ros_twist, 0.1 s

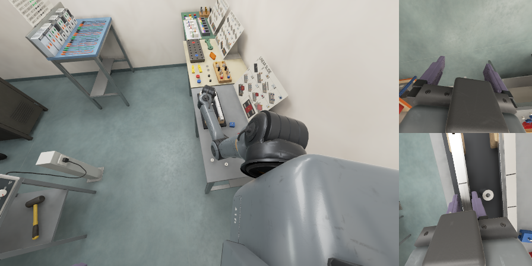R 283 -733 921, 14 -35 -93, -93 -36 0, 30. L 579 275 968, 0 0 -100, 0 -100 0, 94. Base. Head -77 60. Camera 175 -65 1673, 11 -49 -87, -98 -22 0

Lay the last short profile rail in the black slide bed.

right_twist: {linear: {x: 0.000, y: 0.000, z: 0.000}, angular: {x: 0.00, y: 0.00, z: 0.00}}
right_gripper: {position: 0.034}
left_twist: {linear: {x: 0.000, y: 0.000, z: 0.000}, angular: {x: 0.00, y: 0.00, z: 0.00}}
left_gripper: {position: 0.094}
cmd_vel: {linear: {x: 0.000, y: 0.000}, angular: {z: 0.00}}
head: {pan: 0.00, tilt: 0.00}
